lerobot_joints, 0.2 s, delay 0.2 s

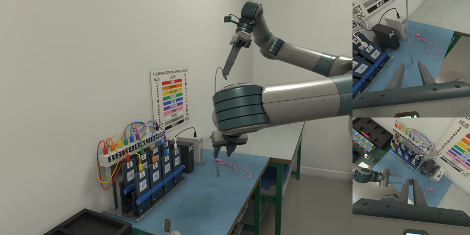R joints 109 20 -69 102 -87 98 -126, 589 2 514, 37 21 -91, 50 -87 0, 14. L joints 91 50 -111 126 -132 35 -137, 579 93 176, 41 -57 -71, -81 -59 0, 46. Torso joints 704. Base. Camera 223 1080 566, 49 -85 -21, -87 -49 -5
{"right_j1.pos": 108.7, "right_j2.pos": 20.4, "right_j3.pos": -68.9, "right_j4.pos": 101.9, "right_j5.pos": -87.3, "right_j6.pos": 98.1, "right_j7.pos": -125.9, "right_grip.pos": 11, "left_j1.pos": 90.9, "left_j2.pos": 49.8, "left_j3.pos": -110.6, "left_j4.pos": 126.2, "left_j5.pos": -131.5, "left_j6.pos": 35.0, "left_j7.pos": -137.4, "left_grip.pos": 36, "t1.pos": 704.2, "forward.pos": 0.0, "left.pos": 0.0, "turn_left.pos": 0.0}

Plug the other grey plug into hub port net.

{"right_j1.pos": 108.7, "right_j2.pos": 20.4, "right_j3.pos": -68.9, "right_j4.pos": 101.9, "right_j5.pos": -87.3, "right_j6.pos": 98.1, "right_j7.pos": -125.9, "right_grip.pos": 0, "left_j1.pos": 90.9, "left_j2.pos": 49.8, "left_j3.pos": -110.6, "left_j4.pos": 126.2, "left_j5.pos": -131.5, "left_j6.pos": 35.0, "left_j7.pos": -137.4, "left_grip.pos": 36, "t1.pos": 704.2, "forward.pos": 0.0, "left.pos": 0.0, "turn_left.pos": 0.0}
